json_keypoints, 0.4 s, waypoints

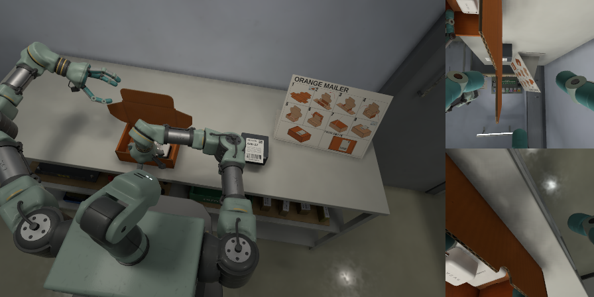R 405 148 855, 9 20 -98, -50 86 13, 107, tips 0 -62 147, 53 31 147, -53 31 147. L 592 287 1048, 10 -87 -49, 84 34 -43, 82, tips 0 49 147, 42 -24 147, -42 -24 147. Base. Camera -68 -142 1754, 55 -1 -84, 12 -99 9
{"right": {"points": [394.6, 124.0, 971.9, 436.6, 93.8, 846.3, 373.3, 202.9, 863.4], "thumb": [0.0, -61.6, 147.1], "index": [53.3, 30.9, 147.1], "middle": [-53.4, 31.0, 146.7]}, "left": {"points": [580.0, 390.7, 1106.3, 634.8, 303.8, 1026.0, 549.4, 269.4, 1069.5], "thumb": [0.0, 49.3, 146.7], "index": [42.1, -24.4, 146.8], "middle": [-42.1, -24.4, 146.9]}, "base": [0.0, 0.0, 0.000]}

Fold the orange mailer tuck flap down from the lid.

{"right": {"points": [392.9, 124.1, 969.9, 435.4, 94.2, 844.3, 371.7, 203.3, 861.5], "thumb": [0.0, -61.8, 147.1], "index": [53.7, 31.1, 147.0], "middle": [-53.7, 31.2, 146.7]}, "left": {"points": [577.7, 347.1, 1083.6, 632.1, 260.0, 1003.9, 548.0, 226.0, 1046.6], "thumb": [0.0, 48.0, 146.7], "index": [41.4, -24.6, 146.9], "middle": [-41.3, -24.5, 146.9]}, "base": [0.0, 0.5, 0.000]}
